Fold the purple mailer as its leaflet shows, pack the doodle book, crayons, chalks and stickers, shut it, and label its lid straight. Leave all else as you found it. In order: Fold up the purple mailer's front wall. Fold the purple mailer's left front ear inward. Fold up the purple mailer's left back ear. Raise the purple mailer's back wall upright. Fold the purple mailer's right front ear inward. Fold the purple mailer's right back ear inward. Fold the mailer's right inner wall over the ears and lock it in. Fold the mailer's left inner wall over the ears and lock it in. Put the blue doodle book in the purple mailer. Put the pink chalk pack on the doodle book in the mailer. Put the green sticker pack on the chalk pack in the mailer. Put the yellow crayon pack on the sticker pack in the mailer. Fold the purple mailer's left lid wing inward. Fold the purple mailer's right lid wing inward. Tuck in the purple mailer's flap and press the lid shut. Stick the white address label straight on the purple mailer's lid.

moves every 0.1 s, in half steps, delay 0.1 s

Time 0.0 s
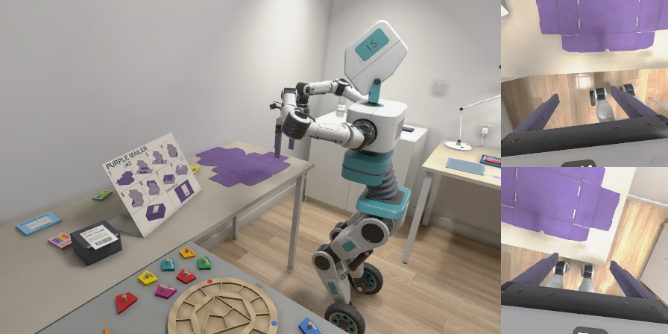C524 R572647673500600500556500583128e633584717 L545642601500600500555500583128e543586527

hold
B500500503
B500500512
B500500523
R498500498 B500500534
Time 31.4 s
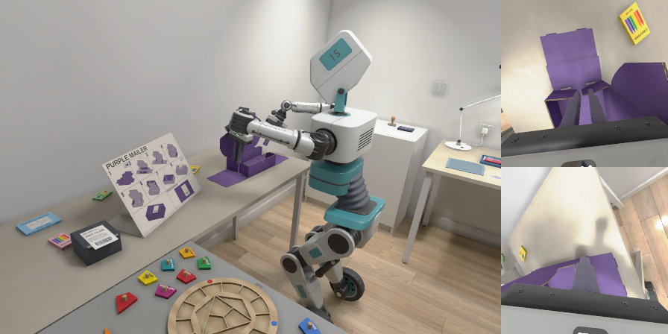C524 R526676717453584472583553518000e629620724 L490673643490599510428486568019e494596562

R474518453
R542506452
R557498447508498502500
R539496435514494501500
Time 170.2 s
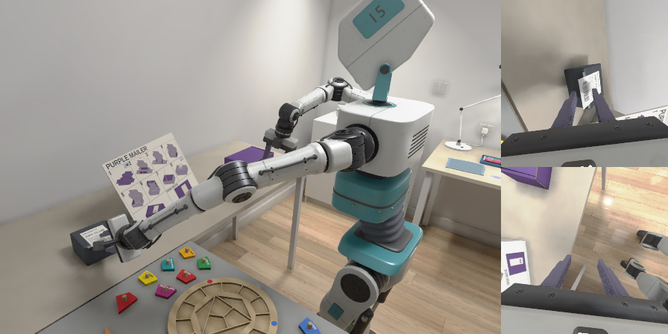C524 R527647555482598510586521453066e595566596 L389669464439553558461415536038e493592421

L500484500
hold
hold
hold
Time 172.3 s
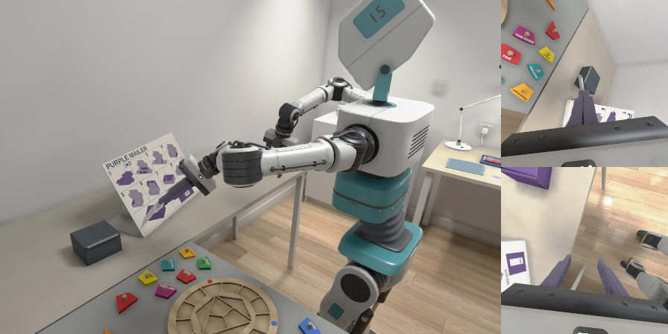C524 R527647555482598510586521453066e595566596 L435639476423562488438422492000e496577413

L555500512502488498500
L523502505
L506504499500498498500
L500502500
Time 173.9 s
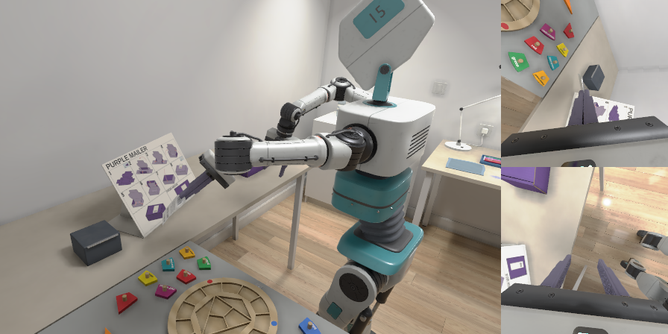C524 R530647558482598511584521450066e598566596 L447639485424563485438422487000e491575422

B500500457
B500500449
B500500442
B500500437
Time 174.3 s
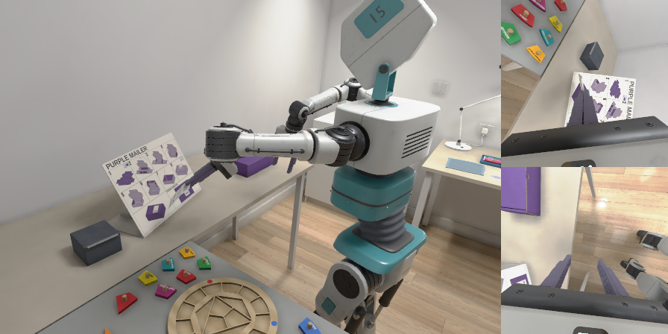C524 R543647571484598513574521436066e618566598 L450639513422563498437422497000e482575446

L502500502 B500500432
R502500500 B500500428
B500500424
B500500422
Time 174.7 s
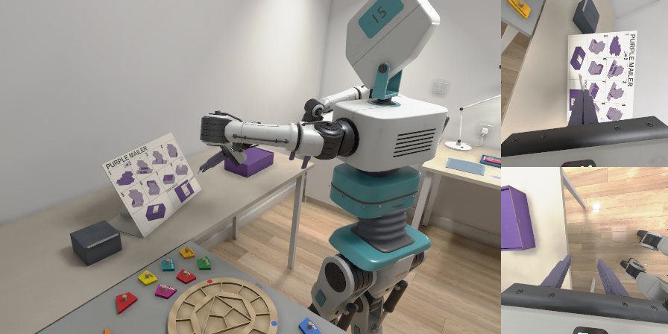C524 R564647585488598517558521421066e643566594 L460639550424563515438422511000e477575476

B500500421
B500500422
B500500423
B500500424
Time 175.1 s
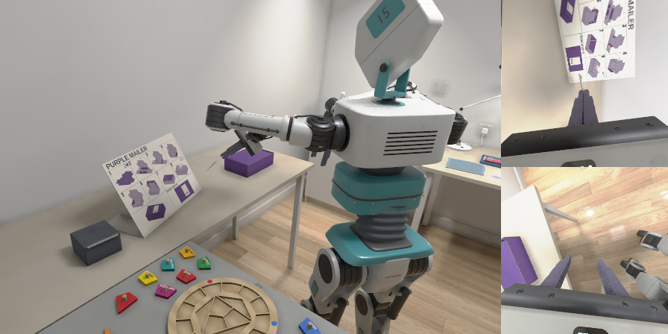C524 R590647594492598519537521410066e669566584 L481639585430563533443422526000e479575510

B500500427
B500500432
B500500438
B500500444
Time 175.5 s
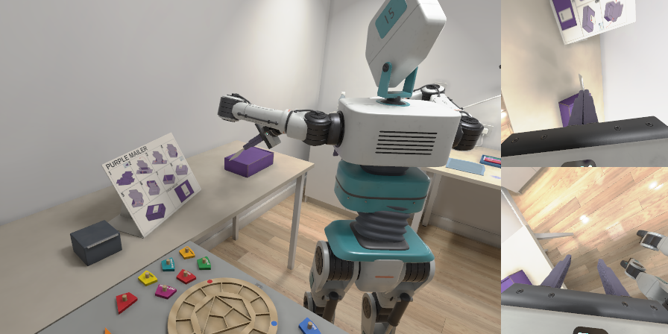C524 R612647597496598520519521404066e685566573 L502639609437563546449422537000e485575533

L498500500 B500500450
B500500457
R498500500 B500500465
L498500498 B500500474
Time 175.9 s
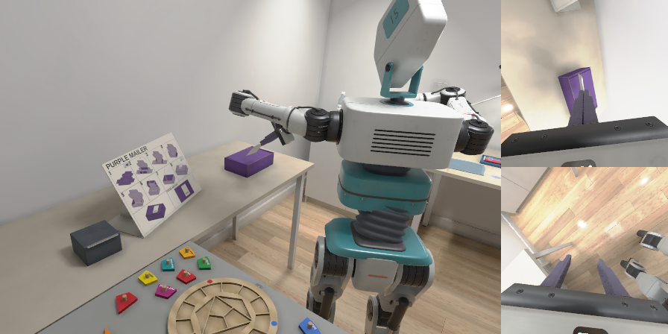C524 R629647596499598521504521402066e700566559 L523639625445563555455422544000e496575555

B500500483
R498500502 L496500499 B500500492
L498500500
hold
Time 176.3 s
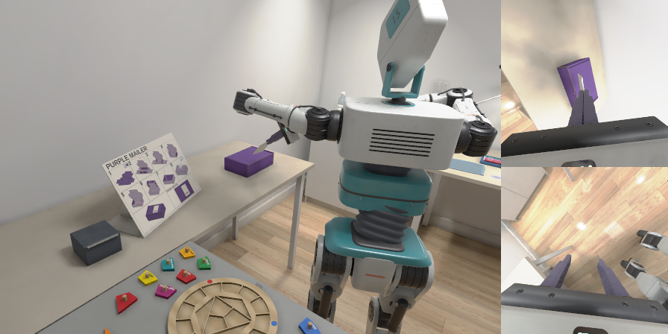C524 R633647595500598521500521402066e702566556 L528639628447563557457422546000e498575559

hold
hold
L489502539500494500500
L478502579498490500500
L472504604498488500500
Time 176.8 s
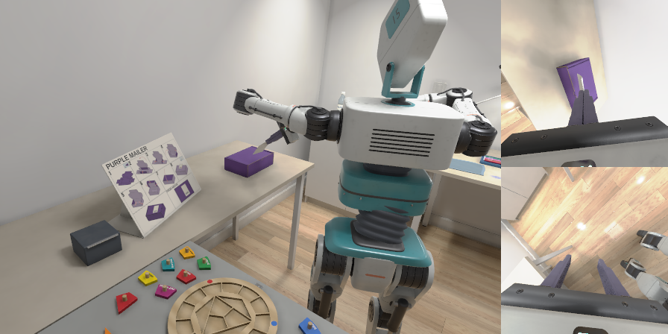C524 R632647595500598521501521402066e702566556 L527639631446563556456422545000e499575560

L466504613500488500500
L458508612500490500500
L451512600500490498500
L449516579500492498500e537506529
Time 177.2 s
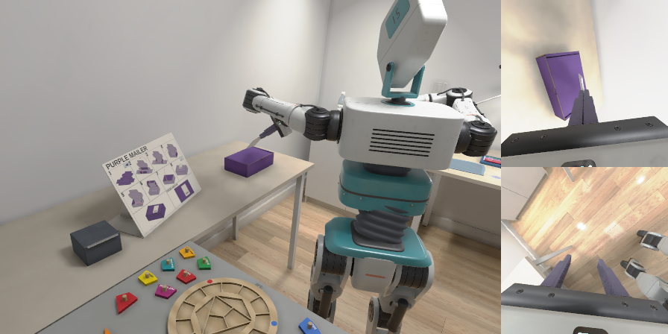C524 R633647595500598521501521402066e702566556 L517640658441564549451423541000e511576571

L457514556500494500500
L475508529
L492504508
hold
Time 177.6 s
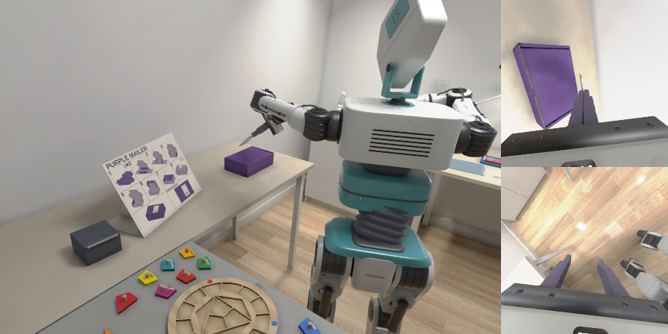C524 R633647595500598521501521402066e702566556 L510643667439564546449423539000e515577574

hold
hold
hold
hold
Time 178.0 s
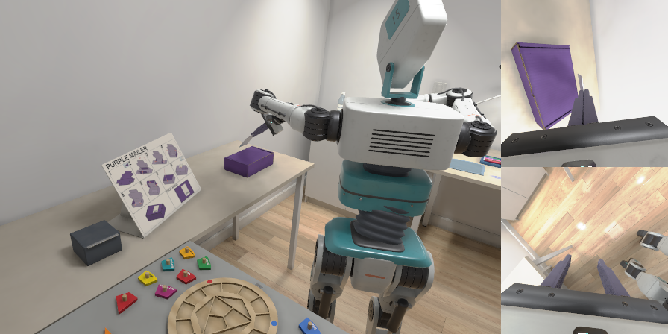C524 R633647595500598521501521402066e702566556 L510643668439564547449423539000e515577574

L498498500
hold
hold
hold
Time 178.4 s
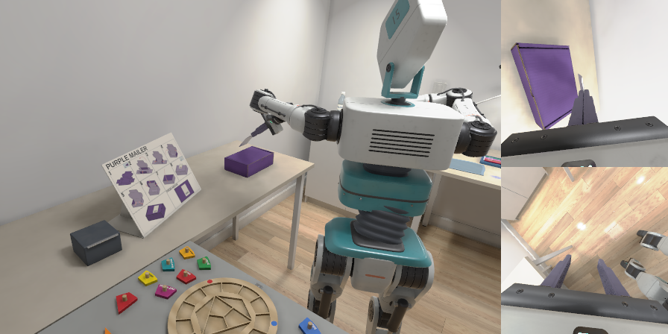C524 R633647595500598521501521402066e702566556 L510643668439564547449423539000e515577574

L503522497
L507540495500500498500
L505542497500502498500
L504534499502502500500
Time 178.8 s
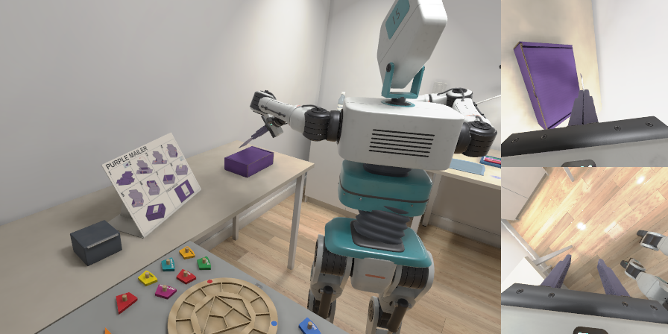C524 R633647595500598521501521402066e702566556 L510647667439564547449424539000e515579574

L510528494503502503500
L515524489503500505500
L515522487505500505500
L515526487505500505500
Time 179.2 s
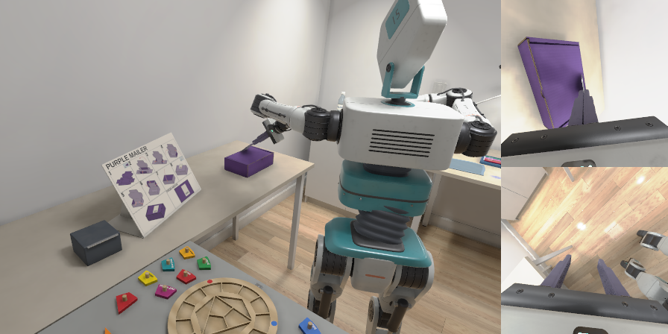C524 R633647595500598521501521402066e702566556 L513654665438562549451421538000e516582575

L513526489505500505500
L512526492505500507500
L512528492505500507500
L510528494505500505500
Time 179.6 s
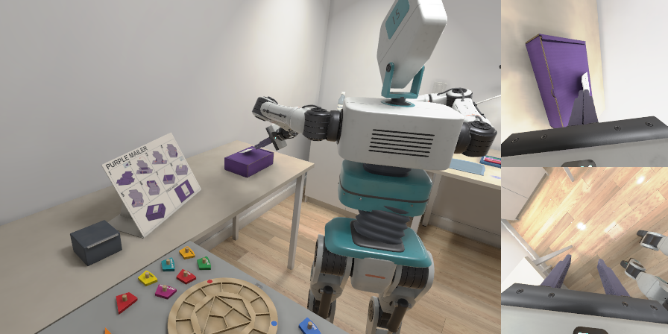C524 R633647595500598521501521402066e702566556 L516660663436557551455418534000e519586577

L508530494503500505500
L505528495503500505514
L503516497
L500502498502500500516
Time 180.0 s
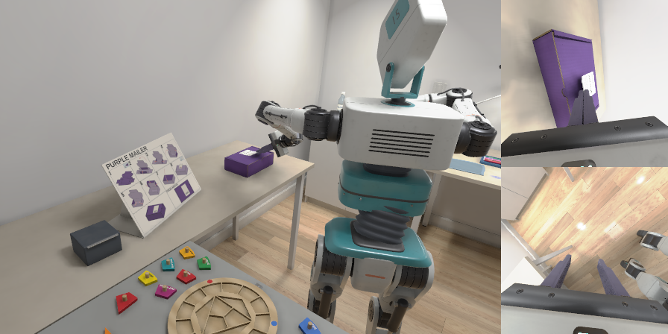C524 R633647595500598521501521402066e702566556 L517666662434553553458415532000e522590578

L500498500500500500500
hold
hold
L502498500
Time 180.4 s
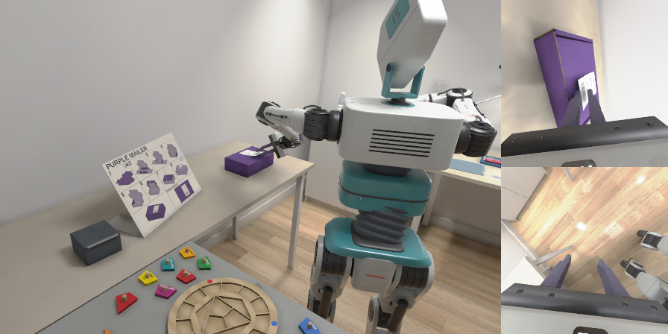C524 R633647595500598521501521402066e702566556 L517666662433553553458415532016e522590578

L505496495
L512492491
L525488481
L532484475498500498484
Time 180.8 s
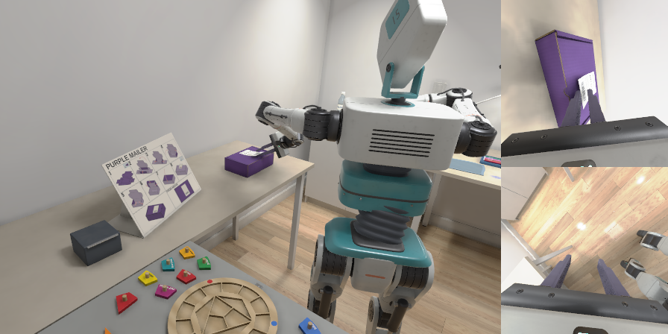C524 R633647595500598521501521402066e702566556 L519665661434553553458415532016e521589578

L527472480487500485500
L510466492478498472500
L474498517475500468500
L446538537478500470500
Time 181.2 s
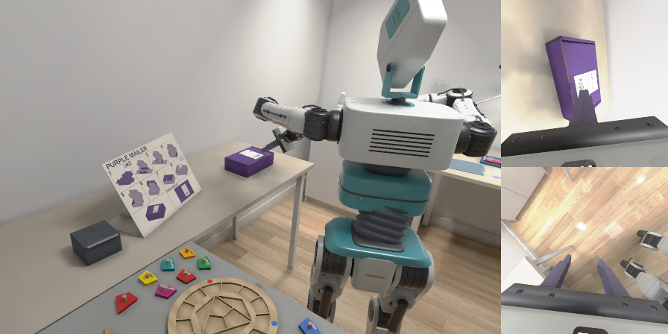C524 R633647595500598521501521402066e702566556 L524660657440564548449423539000e517584576

L458554530487500483500e504510501
L485546513
L497526503
L498506502
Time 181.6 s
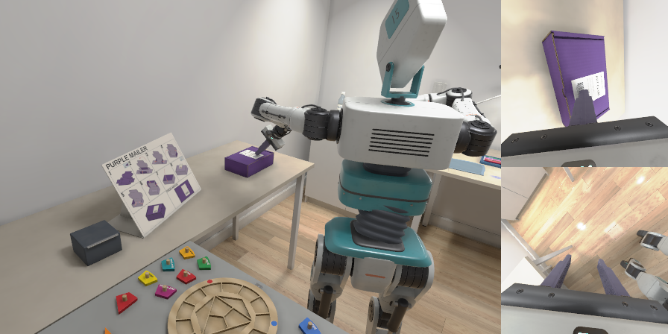C524 R633647595500598521501521402066e702566556 L516669662450577540439436547000e517586575

L497490503
L490478508
L468480523
L448494538
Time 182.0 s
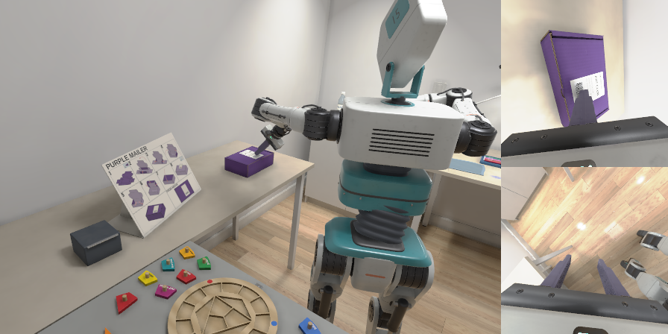C524 R633647595500598521501521402066e702566556 L514666664450576540439435547000e517585575

L463516528
L487526511500500500500
L500516502
hold
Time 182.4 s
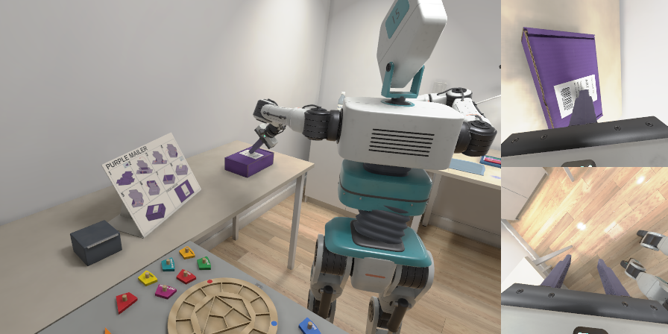C524 R632647595500598521501521402066e702566556 L508669669450577540439436547000e519587577

L498492502
L493480505
L470482522
L451494536
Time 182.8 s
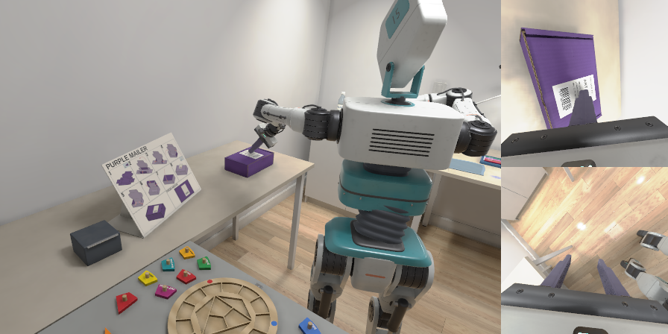C524 R633647595500598521501521402066e702566556 L506666670450577540439436546000e519587577

L463514528
L487522513
L500516502
L500506500
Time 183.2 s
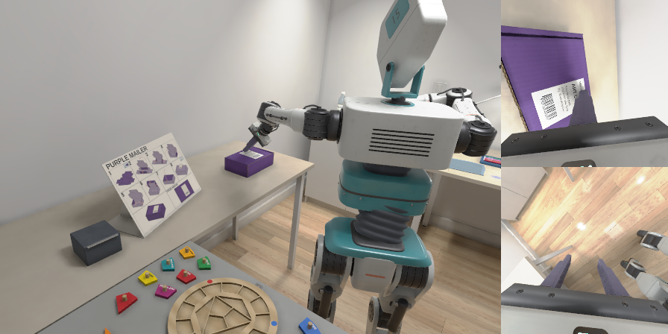C524 R633647595500598521501521402066e702566556 L500668675450577540439436547000e523590578

hold
hold
L505464495
L515424487500500500540
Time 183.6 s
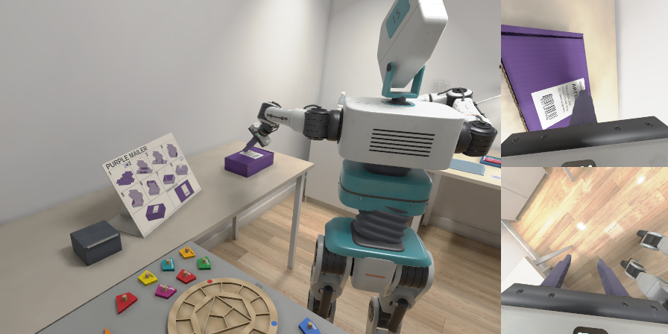C524 R633647595500598521501521402066e702566556 L500666675450576540439436547000e522588578

L534410469500500500540
L555420449500500500540
L565438441500500500540
L565456441498500500539
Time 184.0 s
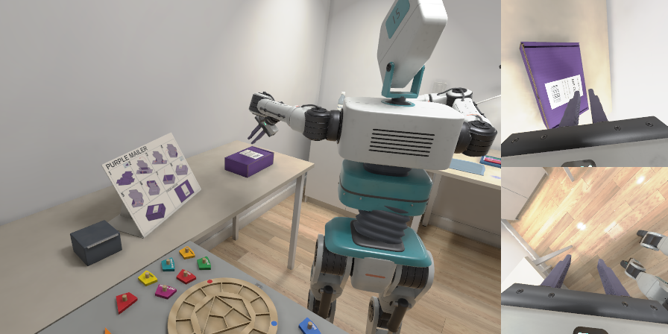C524 R633647595500598521501521402066e702566556 L511648665450576541440435546040e512578572

L555468449
L540476460e497482497
L521488478
L508498494
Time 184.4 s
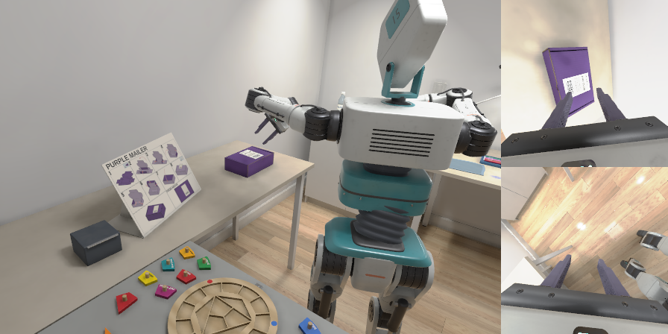C524 R633647595500598521501521402066e702566556 L520643656450576541440435547060e510575570

hold
hold
hold
hold
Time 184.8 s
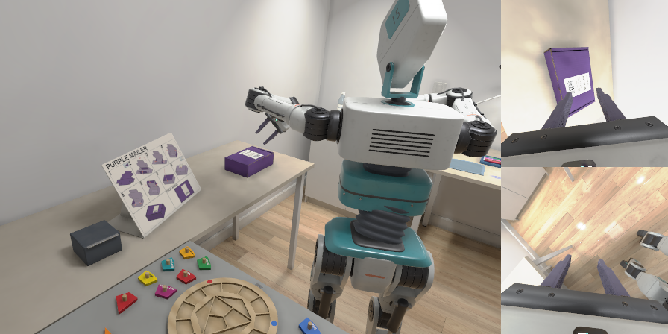C524 R633647595500598521501521402066e702566556 L520643656450577540439436547060e510575570

hold
hold
hold
hold
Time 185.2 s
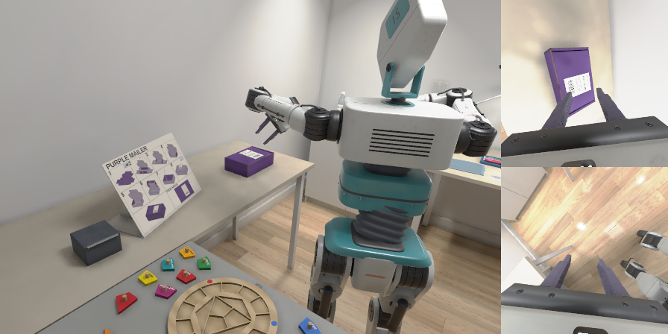C524 R633647595500598521501521402066e702566556 L520643656450577540439436547060e510575570

hold
hold
hold
hold
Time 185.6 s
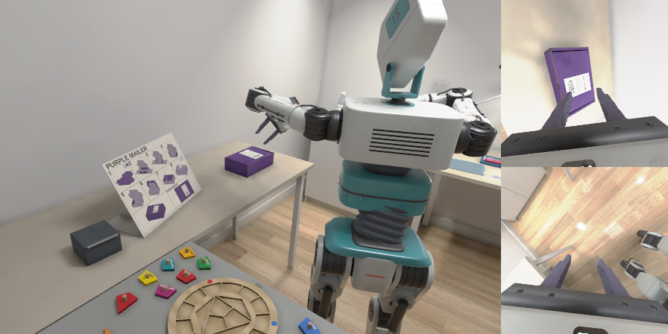C524 R633647595500598521501521402066e702566556 L520643656450577540439436547060e510575570

done
